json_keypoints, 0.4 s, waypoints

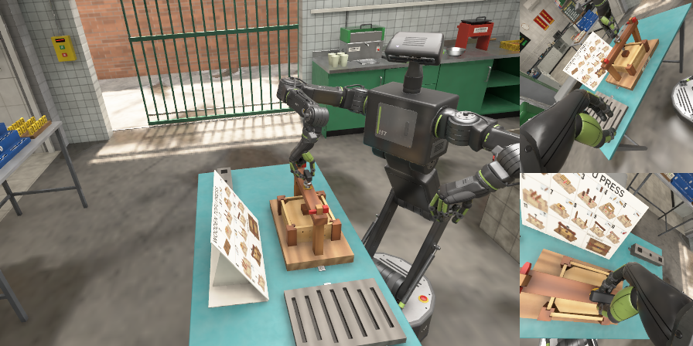R 463 -99 262, -23 26 -94, 62 -70 -34, 19, tips 14 27 124, 23 59 126, 7 65 126, -9 41 58, -21 40 53. L 403 381 310, 1 0 -100, -50 87 0, 19, tips 15 -30 125, 24 -64 126, 6 -64 125, -10 -41 66, -22 -39 59. Base. Camera 1233 695 903, -50 -71 -49, -80 60 -6
{"right": {"points": [490.4, -129.6, 374.4, 450.7, -85.1, 268.5, 475.3, -112.8, 255.0], "thumb": [13.9, 27.2, 124.3], "index": [23.5, 58.6, 125.7], "middle": [6.7, 64.7, 125.7], "ring": [-9.5, 40.6, 57.8], "little": [-21.2, 40.4, 52.7]}, "left": {"points": [401.8, 381.6, 429.8, 392.9, 398.3, 309.7, 412.3, 364.4, 309.9], "thumb": [14.7, -29.6, 124.6], "index": [24.1, -63.6, 125.8], "middle": [6.1, -63.9, 125.4], "ring": [-9.7, -40.6, 66.3], "little": [-21.5, -39.1, 59.4]}, "base": [0.0, 0.0, 0.000]}

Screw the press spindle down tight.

{"right": {"points": [490.0, -130.2, 374.3, 445.4, -79.5, 271.1, 480.1, -119.3, 251.9], "thumb": [14.7, 18.3, 124.3], "index": [23.5, 74.0, 125.7], "middle": [6.7, 74.2, 125.7], "ring": [-9.4, 40.1, 61.3], "little": [-21.4, 39.6, 55.6]}, "left": {"points": [401.8, 381.2, 429.9, 392.9, 398.2, 309.8, 412.5, 364.1, 309.9], "thumb": [14.9, -29.1, 124.6], "middle": [6.3, -64.5, 125.4], "ring": [-9.8, -40.6, 66.4], "little": [-21.1, -39.0, 58.9]}}
